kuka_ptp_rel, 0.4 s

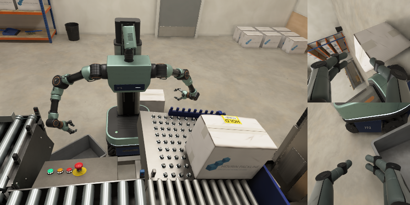R joints -41 62 82 92 -83 -34, 95 -476 279, -48 47 -74, 88 33 -35, 31, tips 0 -25 145, 12 24 147, -12 24 146. L joints -58 47 46 -94 90 -46, -286 500 326, -67 -64 -37, 52 -6 -85, 53, tips 0 35 146, 12 -35 146, -12 -35 147. Torso joints 263. Camera 1452 -63 1613, -77 15 -62, 14 99 7

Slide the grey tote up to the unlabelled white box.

R: PTP_REL {A1 2.61, A2 0.71, A3 1.63, A4 -5.76, A5 8.00, A6 -6.73}
R: GRIP(31.8)
L: PTP_REL {A1 0.53, A2 -0.79, A3 -0.79, A4 -0.41, A5 -1.29, A6 -8.59}
L: GRIP(52.7)
